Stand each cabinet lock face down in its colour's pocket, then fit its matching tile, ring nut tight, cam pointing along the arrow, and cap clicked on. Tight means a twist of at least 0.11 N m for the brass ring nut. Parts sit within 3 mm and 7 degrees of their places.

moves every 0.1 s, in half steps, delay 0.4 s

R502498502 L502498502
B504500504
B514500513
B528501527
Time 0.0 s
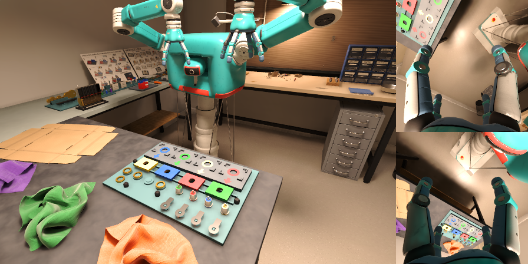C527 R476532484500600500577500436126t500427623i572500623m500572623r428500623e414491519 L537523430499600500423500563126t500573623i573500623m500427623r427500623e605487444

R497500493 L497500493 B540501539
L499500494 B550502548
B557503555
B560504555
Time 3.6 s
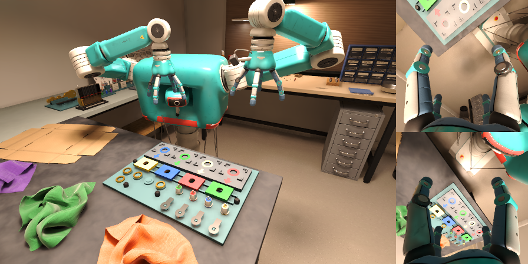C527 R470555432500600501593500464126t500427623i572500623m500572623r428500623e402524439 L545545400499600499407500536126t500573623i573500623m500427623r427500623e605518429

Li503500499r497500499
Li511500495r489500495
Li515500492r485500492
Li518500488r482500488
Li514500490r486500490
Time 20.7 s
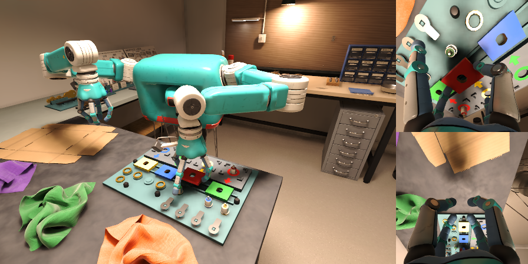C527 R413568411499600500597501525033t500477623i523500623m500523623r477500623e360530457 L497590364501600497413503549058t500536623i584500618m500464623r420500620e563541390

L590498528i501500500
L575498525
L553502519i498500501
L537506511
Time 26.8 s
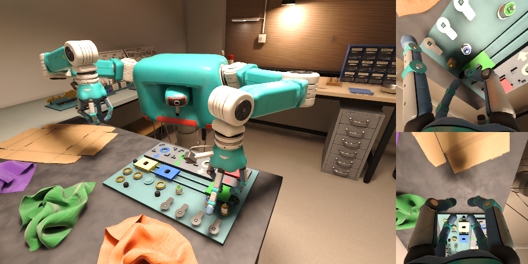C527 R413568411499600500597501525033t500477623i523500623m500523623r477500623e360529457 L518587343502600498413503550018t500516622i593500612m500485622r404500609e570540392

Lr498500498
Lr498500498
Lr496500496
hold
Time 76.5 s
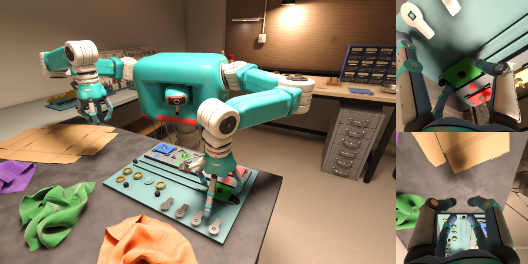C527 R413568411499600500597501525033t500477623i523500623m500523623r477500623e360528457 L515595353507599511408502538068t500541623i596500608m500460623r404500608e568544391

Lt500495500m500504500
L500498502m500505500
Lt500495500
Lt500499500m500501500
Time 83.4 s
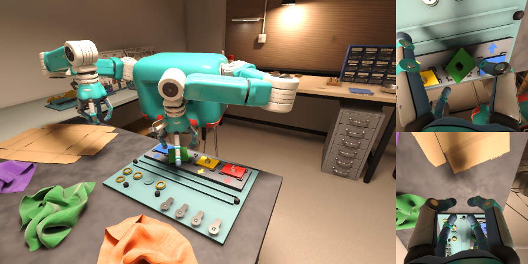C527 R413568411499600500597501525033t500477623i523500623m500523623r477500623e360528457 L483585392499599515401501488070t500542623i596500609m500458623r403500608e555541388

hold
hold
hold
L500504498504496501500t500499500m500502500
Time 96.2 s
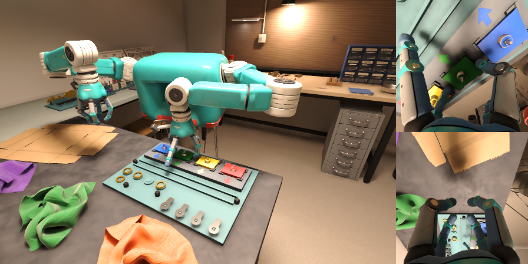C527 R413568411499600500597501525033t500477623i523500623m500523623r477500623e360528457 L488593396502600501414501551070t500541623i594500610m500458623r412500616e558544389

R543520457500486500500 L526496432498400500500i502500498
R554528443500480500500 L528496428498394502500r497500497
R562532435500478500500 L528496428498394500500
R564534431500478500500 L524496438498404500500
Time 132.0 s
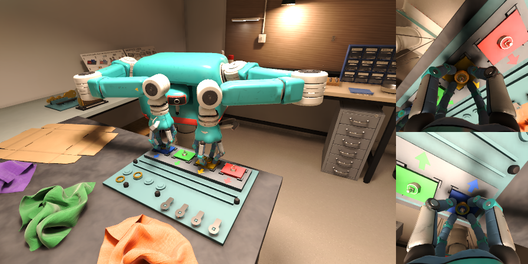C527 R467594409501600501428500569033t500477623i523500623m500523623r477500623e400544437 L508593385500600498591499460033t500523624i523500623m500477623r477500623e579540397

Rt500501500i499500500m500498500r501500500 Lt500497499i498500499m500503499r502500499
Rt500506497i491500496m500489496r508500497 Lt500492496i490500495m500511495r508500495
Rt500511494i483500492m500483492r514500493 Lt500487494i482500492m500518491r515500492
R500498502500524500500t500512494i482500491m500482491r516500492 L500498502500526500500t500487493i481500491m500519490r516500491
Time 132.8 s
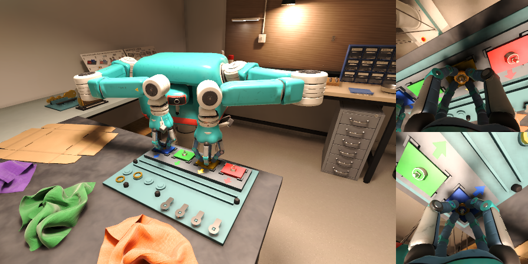C527 R467594409501600501415500553019t500485622i516500622m500517623r484500622e401545437 L508594385500600498598500479022t500517623i518500623m500482623r483500623e579540397

R502502502500612502500t500508496i485500492m500484492r515500492 L502496502498612500500
R502502502500612500500t500509495i483500491m500483491r516500491 L500496500500610500500
R502502502502612500500i482500490m500482490r517500490 L500498500500610500500
R502502500502612500500t500510494i481500489m500481489r518500489e500500500 L502498502498612502500
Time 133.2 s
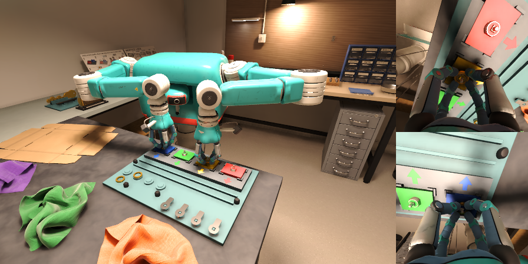C527 R467594409501600501472499596015t500487621i515500622m500515622r485500622e400545437 L508594385500600498559498419021t500517623i518500623m500482623r483500622e579539397

R502502502502612500500 L502498502498612502500
R502502502502612500500 L502496500498610500500e500496500
R502502502502612500500 L502496500498610500500i482500491m500519491r517500492
R502502502500612502500 L502498500498610500500
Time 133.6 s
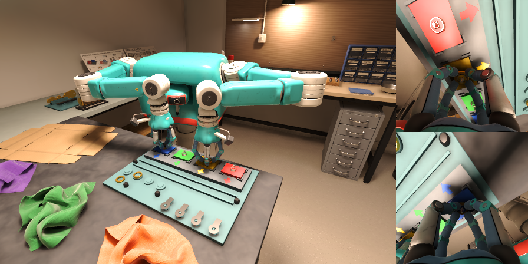C527 R467594409501600501552499585015t500487621i515500622m500515622r485500622e401545437 L508594385500600498479498402021t500517623i518500623m500482623r483500622e579541396

R502502502502612502500 L502498500498610500500i483500492m500518491r516500492
R502502500502612500500 L502498500498612500500m500519491r517500492
R502502502502612500500e500502500 L502498500498612500500t500485492i480500490m500521489r519500490e502498500
R502502502500612500500 L502498500498610500500t500483491i478500488m500523487r521500488
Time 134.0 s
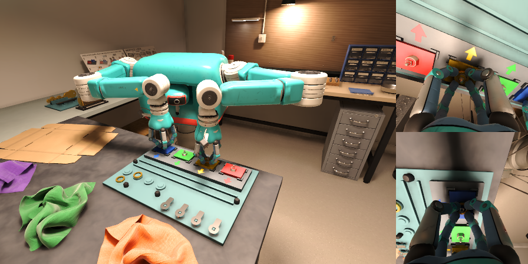C527 R467594409501600501598499519015t500487621i515500622m500515622r485500622e400545437 L508594385500600498413499450021t500517623i518500623m500482623r483500623e579540396

R502502502500612500500 L500496500498610500500i477500487r522500488
R502502500502612500500 L500496500500610500500
R502502500502612500500 L502498500500610500500t500485492i481500490m500520489r518500490
R502502500502612500500 L502504502500612500500m500518490r517500490e502502500
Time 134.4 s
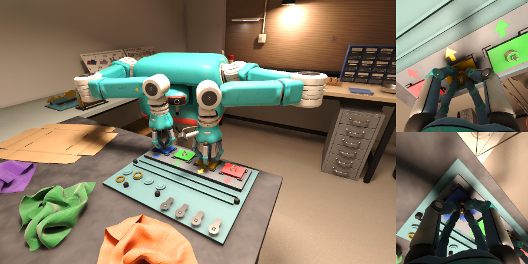C527 R467594409501600501580500440015t500487621i515500622m500515622r485500622e401546437 L508594385500600498405501531021t500517623i518500623m500482623r483500623e579541396

R502502502502612500500e500500500 L502504502498612500500t500489494i481500490m500519489r518500490
R502502502500612500500 L502504500498610500500t500488493i480500489m500521488r519500489
R502502502500612502500 L502504500500610500500i480500488
R500502500502612500500 L502504500500610500500
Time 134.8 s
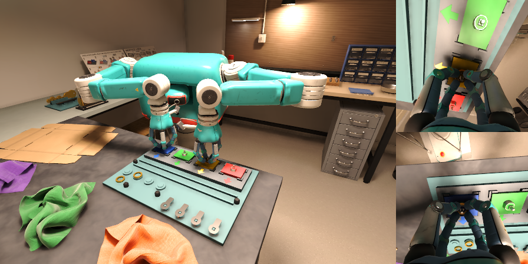C527 R467594409501600501509501400015t500487621i515500622m500515622r485500622e401547437 L508593385500600498459502591014t500513621i515500622m500485622r485500622e579542396

R500502500502612500500 L502504502498612500500
R502502502502612500500t500509495i483500490m500483490r516500491 L500504502498612500500t500490494i482500490m500519489r517500490e500498500
R502502502502612500500t500501499i492500496m500492496r507500496 L500504502500610500500t500498498i492500495m500509495r508500496
R502500500500588500500t500493501i504500500m500504500r496500500 L500502502500586500500t500507501i504500500m500497500r496500500
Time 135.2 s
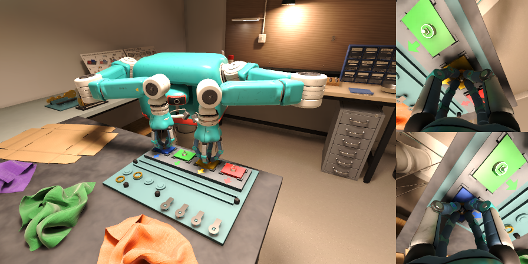C527 R467594409500600501432501427015t500487621i515500622m500515622r485500622e401547437 L508593385500600498540502592014t500513621i515500622m500485622r485500622e579542396

R502500500500544500500t500490502i508500501m500508501r492500501 L502502502500542500500t500511502i508500501m500492501r492500501
R502500502500512500500t500489503i510500502m500510502r491500502 Lt500512503i509500502m500491502r490500502
R500500502i507500502m500509502r492500502 Lt500511503i509500502m500490502
Rt500498501i503500501m500504501r497500501 Lt500503501i504500501r497500501
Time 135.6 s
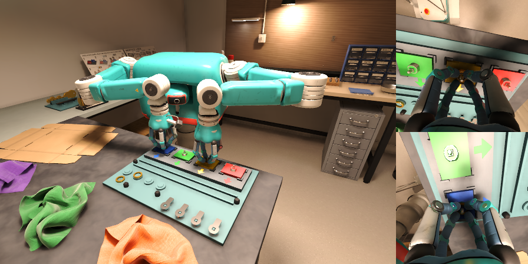C527 R467594409501600501400501499015t500487621i515500622m500515622r485500622e401548437 L508593385499600498594501534014t500513621i515500622m500485622r485500622e579541397

Rm500501500 Lt500499500i501500500m500499500
R502496502500492500500m500499500 L500498502500492500500t500498499i499500500
R502496502500454500500 L500498500500454500500
R500498500498412500500 L500498500500412500500
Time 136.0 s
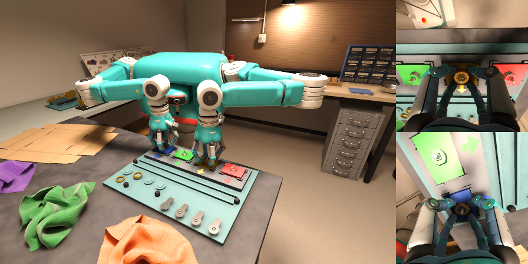C527 R467595409501600501400500510035t500476623i523500623m500524623r476500623e401549437 L508594385500600498597501524035t500525624i524500623m500476624r476500623e579542397

R500498500498394500500 L500498502500394500500
R500498502500390500500e500490498 L500496502502390500500
R502496502500390500500 L502496502502390500500
R500496500500390498500 L502496502502390500500
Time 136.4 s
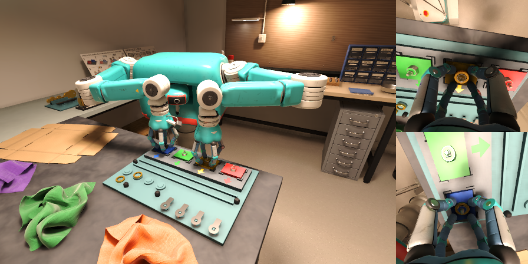C527 R467594409501600501401501486034t500477624i523500623m500524623r476500623e401549437 L508594385500600498588501547034t500523623i524500623m500476624r477500623e579542397

R500498502500388498500 L500496502502388500500e500494500
R500498502498388500500 L500498502502388500500
R502498502498390500500 L500498500502390500500
R502498502500390500500 L502498502502390500500
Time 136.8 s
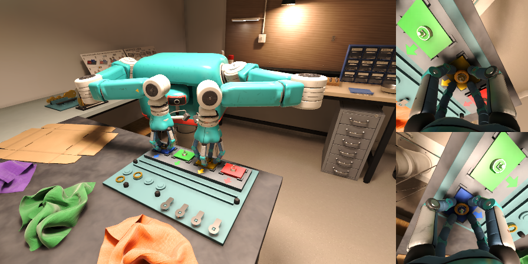C527 R467594409500600501443501418034t500477624i523500623m500524623r476500623e401547437 L508594385500600498526502597034t500523623i524500623m500476624r477500623e579542396

R502498502500390500500e500492500 L502498502502390500500
R500496500500390498500 L500496502500390498500
R500496500498390498500 L500496502500388498500m500501500
R500498502498388500500 L500498502502388500500
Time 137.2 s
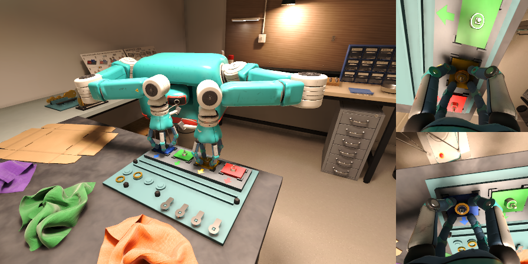C527 R467595409500600501523501403034t500477624i523500623m500524623r476500623e401547437 L508594385499600498445501584034t500523623i524500623m500476624r477500623e579542396

R502498502498388500500 L502498502502390500500e502490502
R502496502500390500500 L502496500500390500500
R500498502500390500500 L500498502500390500500
R500502502500390500500 L500500502502390500500
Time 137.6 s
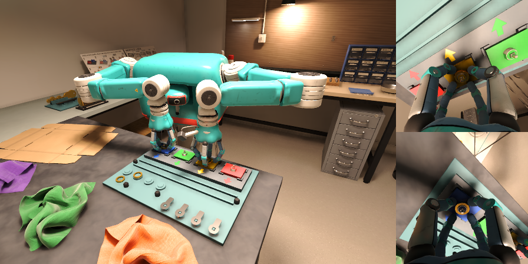C527 R467595409501600501588500452034t500477624i523500623m500524623r476500623e400546437 L508594385500600498401501515033t500523623i524500623m500476624r477500623e578541396

R500498500498390500500 L500496500502390500500
R502496502498388498500 L500496502502388500500
R502496502500388498500 L500496502500388500500
R500496500500390500500 L500498502500390500500
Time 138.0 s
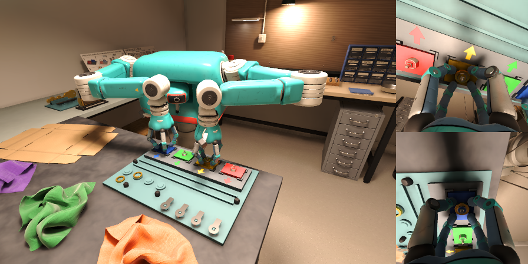C527 R467595409500600501595499533034t500477624i523500623m500524623r476500623e401545437 L508594385500600498422499438033t500523623i524500623m500477624r477500623e579540397

R500498500498390500500 L500498502502390500500e500494498
R500498502498390500500e494498499 L502496502502390500500
R500496502498390500500 L502494500502390500500
R502496500498388498500 L502496502502390500500
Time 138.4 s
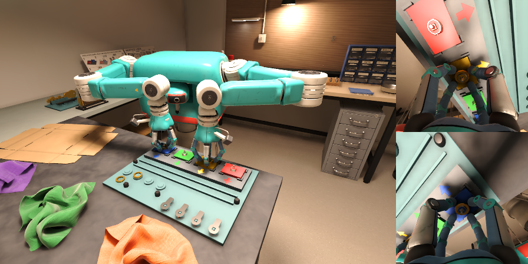C527 R467595409501600502539498592034t500477624i523500623m500524623r476500623e401545437 L508593385500600497494497400033t500523623i524500623m500477624r477500623e579540397

R502500502500388498500 L502500502502388498500
R500498502500398500500t500505500i496500500m500495500r504500500 L500498502502396500500t500496501i495500500m500505500r505500500
R500498502500436500500t500506500i495500500r505500500 L500498502500436500500t500496500i494500500m500506500
R500498502500476500500t500506500i495500500m500494500r505500500 L502500502500478500500t500495500r506500500
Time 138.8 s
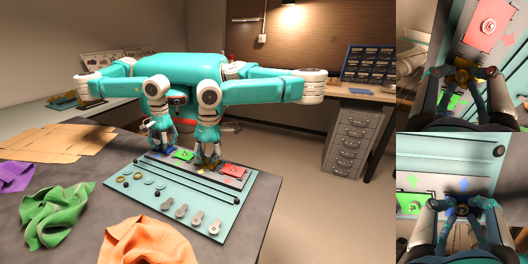C527 R467594409500600501458500591033t500477624i523500623m500524623r476500623e400544437 L508593385499600498570499429033t500523623i523500623m500477623r477500623e579539397

Rt500506500i494500500m500494500r505500500 L500500500500496500500t500494500i494500500m500506500r506500500
Rt500501500i495500500m500499500r505500500 L500498500t500499500i496500500m500501500r501500500
Rt500503499i498500499m500498499r502500499 Lt500494497i490500495m500510495r509500495
Rt500509495i491500495m500489494r510500495 Lt500489493i482500489m500519489r518500490
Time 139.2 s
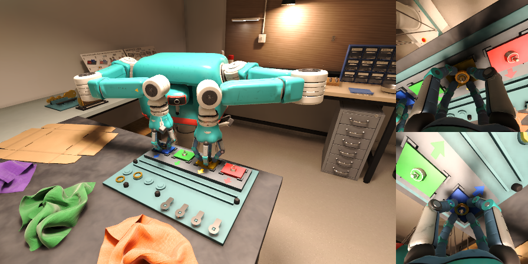C527 R467595409501600501414500551026t500481624i520500623m500520623r479500623e400545437 L508594385500600498598500480026t500520623i520500624m500481624r480500624e579539397

R500500500500508500500t500515492i482500490m500480490r518500490 L500500502500508500500i483500490m500518490
R502500500500546500500t500518490i477500487m500475486r524500487 L502500502500546500500t500492496i488500494m500512494r511500495
R500500502500588502500t500514493i483500491m500481491r518500491e500496500 L502502500498588500500i489500495r511500495
R500502502500608502500i483500491m500481490r518500491 L502502500498608500500t500495498i488500494m500512494r512500494
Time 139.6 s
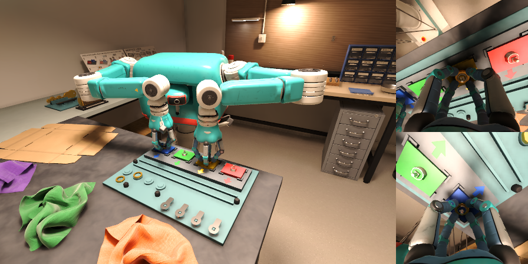C527 R467595409501600501414500551024t500482624i518500624m500519624r481500624e400545437 L508594385500600498598500481022t500518623i517500624m500483623r482500623e579539397

R502502500500612500500t500511494i482500490m500480489r519500490 L502502500498612500500t500494497i487500493m500513493r513500493
R502504500502612500500t500512493i481500488m500479487r520500488 L502502500498612500500t500493496i485500492m500514492r515500492
R502504500502612500500 L500502500498614500500t500492496i484500492m500516492r516500492
R502502500502612502500e500500500 L500502500498614500500t500491496i483500491m500517491r517500491e498498500
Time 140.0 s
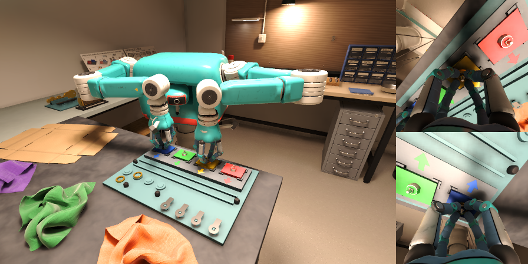C527 R467594409500600501444500583014t500488621i514500622m500515622r484500622e400544437 L507593385499600498581499441015t500514621i515500622m500486622r485500622e579539397

R502502500500612502500 L500502500498612500500t500491495i482500490m500518490r518500490
R502502500500612500500 L500502500498612500500t500490495i481500489m500519489r519500489
R500502500500612500500 L500502500498612500500
R500502500502612500500 L500502500500612502500
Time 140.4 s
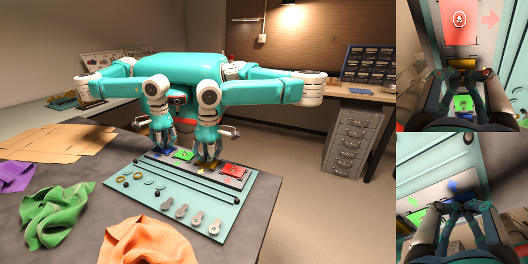C527 R467594409501600501523499597014t500488621i514500622m500515622r484500622e400545437 L508593385500600498511498401015t500514621i515500622m500486622r485500622e579540396

R500502500502612500500e500498500 L500502500500614502500
R500502500502614500500 L500502502498614500500
R500502500502614502500 L500502502498612500500e498496500
R500502500502612502500 L500502502498612500500
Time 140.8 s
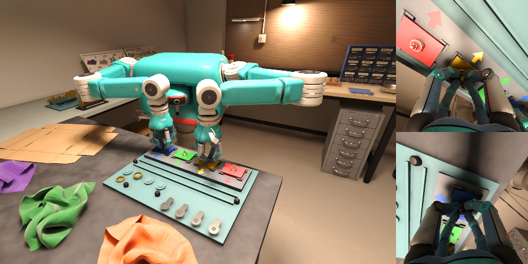C527 R467594409501600501588499548014t500488621i514500622m500515622r484500622e400545437 L508593385500600498434498425014t500514621i515500622m500486622r485500622e579540396

R500502500500612500500 L500502502498612502500
R500502500500612500500 L500502502500612500500
R500502500502612500500 L500502502500614500500
R500502500502612502500 L500502502500614500500
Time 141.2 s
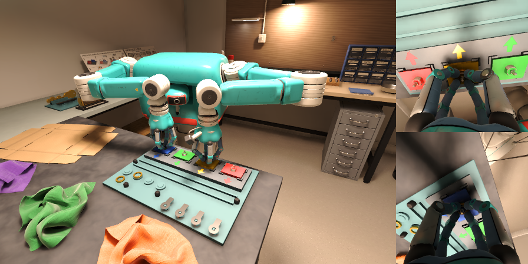C527 R467594409500600501594500467014t500488622i514500622m500515622r484500622e400545437 L508593385500600498400500499014t500514621i515500622m500486622r485500622e579540396

R500502500500612502500 L500500502498612500500
R500502500500612500500 L500500502498612500500
R500502502500614500500e498504500 L500500502500612500500e502498500
R500502502502614500500 L502500502500612500500
